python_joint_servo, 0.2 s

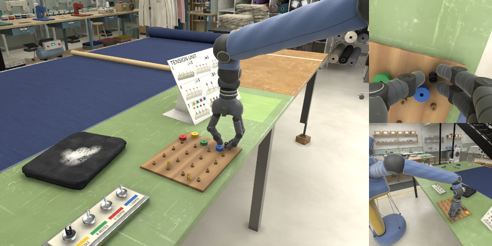R joints -23 112 -7 77 -63 26 -92, 554 -948 885, -1 0 -100, -100 2 1, 17, tips 0 -20 176, 15 19 178, -15 19 178. Torso joints 616. Base. Camera 358 16 1422, 31 -85 -43, -94 -35 0
arm.servo_j([-0.407, 1.953, -0.120, 1.339, -1.108, 0.457, -1.612])
arm.gripper.move(0.017)
arm.move_thumb(0.000, -0.020, 0.176)
arm.move_index(0.015, 0.019, 0.178)
arm.move_middle(-0.015, 0.019, 0.178)
torso.move(0.616)
base.move(0.000, 0.000, 0.000)

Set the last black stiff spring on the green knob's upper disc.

arm.gripper.move(0.009)
arm.move_thumb(0.000, -0.017, 0.176)
arm.move_index(0.015, 0.015, 0.178)
arm.move_middle(-0.015, 0.014, 0.177)
